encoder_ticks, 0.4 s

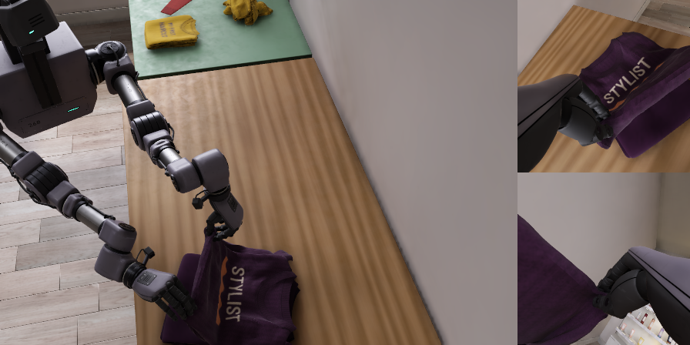R joints 72 -20 26 37 -12 -45, 863 60 189, 74 33 -59, 51 29 81, 3, tips 17 36 125, 21 54 127, 5 54 127, -11 48 122, -28 49 109. L joints 84 -4 31 -3 -103 49, 714 209 190, -24 -41 -88, -67 -60 45, 3, tips 13 -35 125, 21 -52 126, 5 -52 127, -11 -48 122, -28 -48 109. Torso joints 287. Base. Camera 1473 -120 1370, -56 35 -75, 53 85 0
2871,1821,2348,2463,1915,1540,3,17,36,125,21,54,127,5,54,127,-11,48,122,-28,49,109,2999,1997,2405,2008,877,2611,3,13,-35,125,21,-52,126,5,-52,127,-11,-48,122,-28,-48,109,287,0,0,2048

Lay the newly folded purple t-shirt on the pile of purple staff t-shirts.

2836,1843,2400,2512,1835,1497,0,18,60,116,20,36,119,5,44,122,-10,48,122,-29,49,109,2911,1966,2533,1940,848,2616,0,18,-61,115,20,-39,120,5,-43,122,-11,-47,122,-29,-48,109,287,0,0,2048
